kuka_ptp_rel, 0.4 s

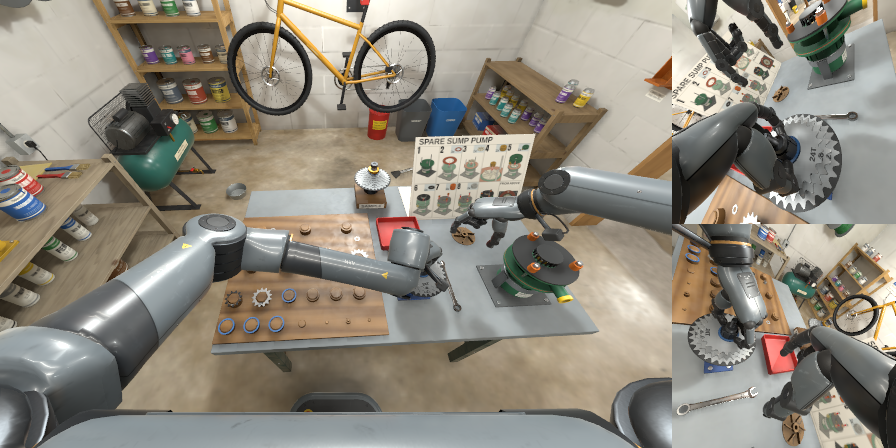R joints 58 100 -78 112 123 -36 -46, 504 -358 208, 0 -1 -100, 61 80 -1, 50, tips 16 1 124, 28 91 125, 6 44 75, -13 40 66. L joints 66 11 -90 90 30 -54 64, 452 -232 119, 0 0 -100, -69 73 0, 21, tips 17 -20 108, 26 -71 110, 6 -45 63, -14 -43 57. Torso joints 797. Base. Head 0 50. Camera 127 -1 707, 64 0 -77, 0 -100 0

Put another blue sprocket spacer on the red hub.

R: PTP_REL {A1 -0.01, A2 -0.01, A3 0.01, A4 -0.05, A5 0.07, A6 -0.02, A7 -0.08}
R: GRIP(49.7)
L: PTP_REL {A1 -0.01, A2 -0.08, A3 -0.02, A4 -0.12, A5 0.00, A6 0.03, A7 -0.01}
L: GRIP(18.2)
L: SET_thumb({thumb_x -0.9, thumb_y 6.4, thumb_z 1.6})
L: SET_index({index_x 0.0, index_y -7.4, index_z 2.5})
